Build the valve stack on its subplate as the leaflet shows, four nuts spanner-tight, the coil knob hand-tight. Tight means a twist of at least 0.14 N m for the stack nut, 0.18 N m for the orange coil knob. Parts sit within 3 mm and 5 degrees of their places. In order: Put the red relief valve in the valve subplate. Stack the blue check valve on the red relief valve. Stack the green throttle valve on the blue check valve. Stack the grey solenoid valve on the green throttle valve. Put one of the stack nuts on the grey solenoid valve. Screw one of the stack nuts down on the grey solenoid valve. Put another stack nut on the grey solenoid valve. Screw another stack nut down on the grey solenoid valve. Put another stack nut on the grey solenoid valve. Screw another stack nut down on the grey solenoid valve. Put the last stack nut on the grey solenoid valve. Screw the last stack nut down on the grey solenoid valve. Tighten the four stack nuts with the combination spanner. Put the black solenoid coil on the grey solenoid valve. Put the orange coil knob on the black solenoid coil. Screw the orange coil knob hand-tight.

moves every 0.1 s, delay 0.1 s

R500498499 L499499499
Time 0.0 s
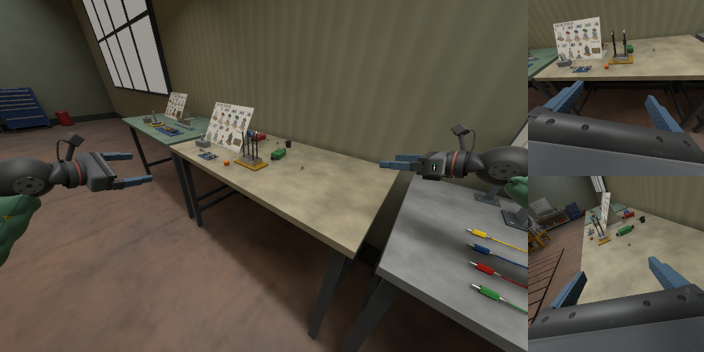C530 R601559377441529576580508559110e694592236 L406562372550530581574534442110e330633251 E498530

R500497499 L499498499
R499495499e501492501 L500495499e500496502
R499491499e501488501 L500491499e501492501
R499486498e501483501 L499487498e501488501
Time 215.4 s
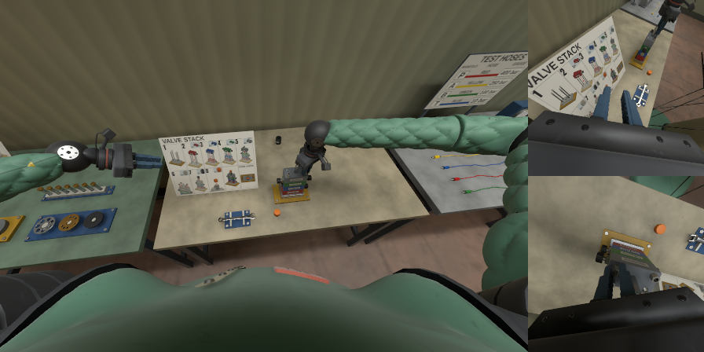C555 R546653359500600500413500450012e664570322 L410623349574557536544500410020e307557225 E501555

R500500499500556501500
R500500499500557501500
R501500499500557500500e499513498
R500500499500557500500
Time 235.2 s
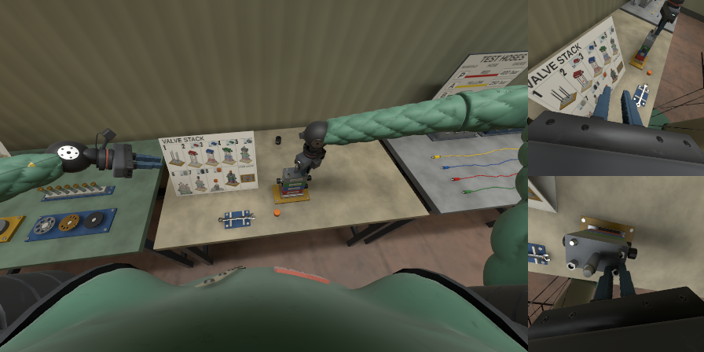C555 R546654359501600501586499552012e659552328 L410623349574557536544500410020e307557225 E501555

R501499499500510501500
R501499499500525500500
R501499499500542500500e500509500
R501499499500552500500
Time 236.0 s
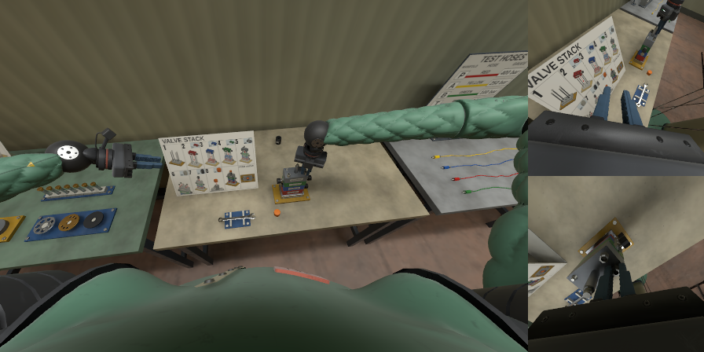C555 R546654359500600500591500459012e661558326 L410623349574557536544500410020e307557224 E501555

R500499499501556500500
R500499499501556500500e500511499
R500499499500555501500
R500499499500556501500
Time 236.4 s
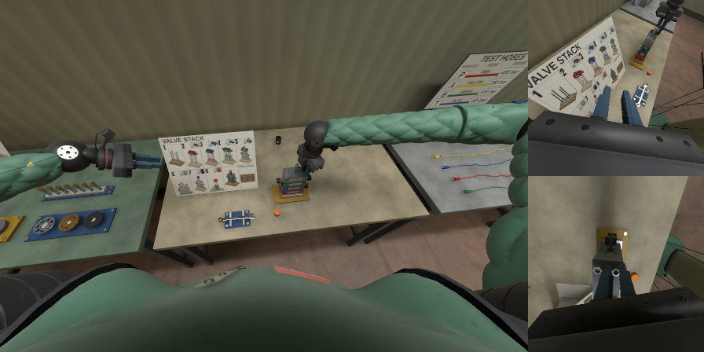C555 R546654359501600500534500406012e662563325 L410623349574557536544500410020e307558224 E501555

R501499499500555500500e500512498
R500499499500555500500
R500499499501556500500e499511499
R500499499501559500500
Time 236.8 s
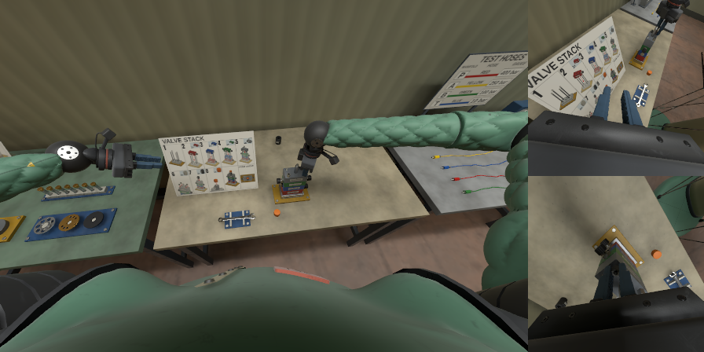C555 R546654359500600500455500411012e663568323 L410623349574557536544500410020e307558225 E501555

R500499499500558500500e500513498
R501499499500558501500
R501499499501557501500e498511498
R501499499501559500500
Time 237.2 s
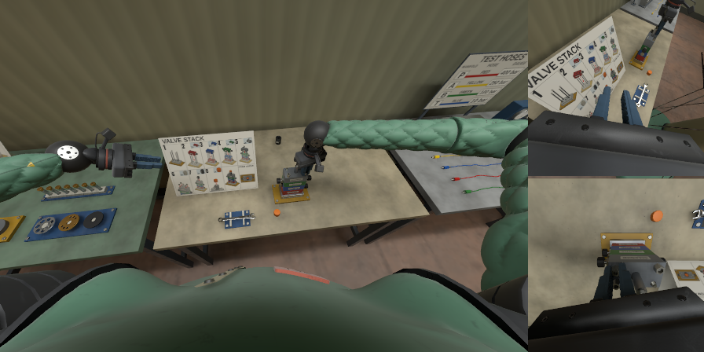C555 R546654359500600500403500475012e664573321 L410623349574557536544500410020e307557224 E501555

R501499499500558500500
R501499499500557500500e499515497
R501499499500558500500
R501499499501558500500e498512498
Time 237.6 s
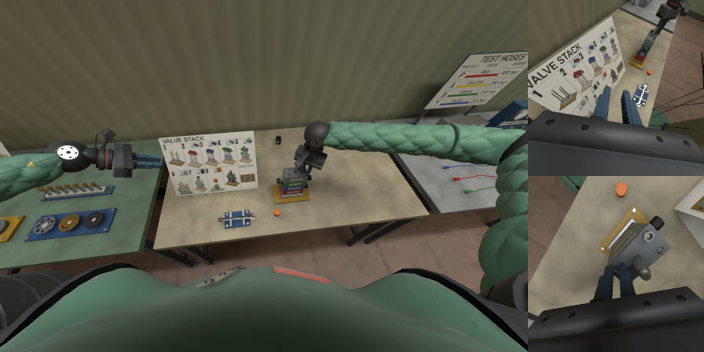C555 R546654359500600500424500565012e664580318 L410623349574557536544500410020e307558224 E501555

R501499499501559500500
R501499499500552500500
R501499499500533500500e498508500
hold
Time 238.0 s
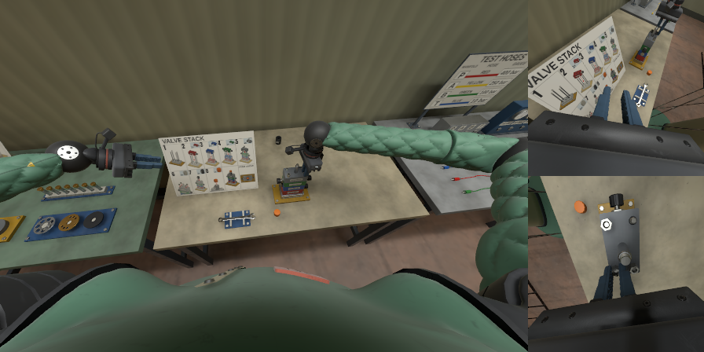C555 R546654359500600500487500599012e664584316 L410623349574557536544500410020e307557225 E501555

hold
R501499499500500500510
R501499499500500500508
hold
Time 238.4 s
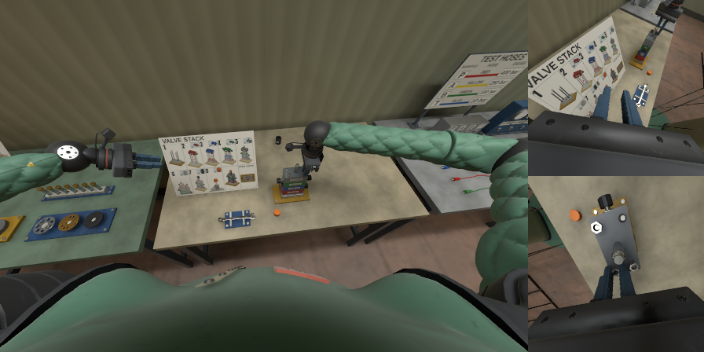C555 R546654359500600500497500600016e664584317 L410623349574557536544500410020e307557225 E501555

hold
hold
R501499499501496500500
R501499499501491500500
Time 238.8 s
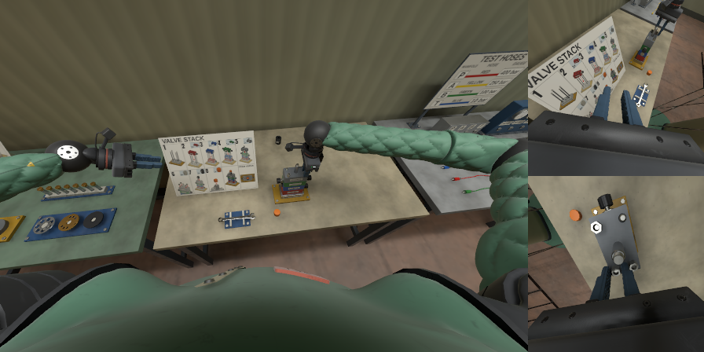C555 R546654359500600500496500600020e664584317 L410623349574557536544500410020e307557225 E501555

R501499499500477501500
R501499499499459500500e498492506
R501499498500447500500
R501499498500445500500e497487508
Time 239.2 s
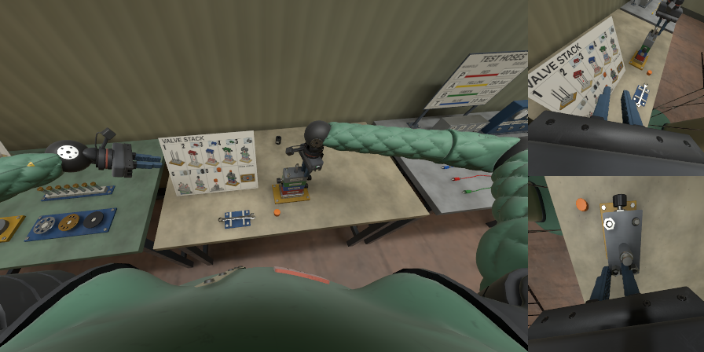C555 R546654359500600500463500593020e664582317 L410623349574557536544500410020e307557225 E501555

R501499499500444500500
R501498500500445500500
R501499499500444500500e497488507
R501499499500445500500
